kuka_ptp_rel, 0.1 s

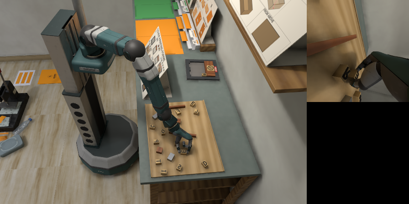R joints 33 71 83 -24 -51, 626 -382 29, 7 -60 -80, 100 10 1, 15, tips 14 25 124, 15 66 126, 6 44 66. Torso joints 786. Base. Camera 556 -1000 1172, -10 63 -77, 99 16 0

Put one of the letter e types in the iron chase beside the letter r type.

PTP_REL {A1 0.27, A2 -0.10, A3 -1.58, A4 3.86, A5 5.25}
GRIP(0.3)
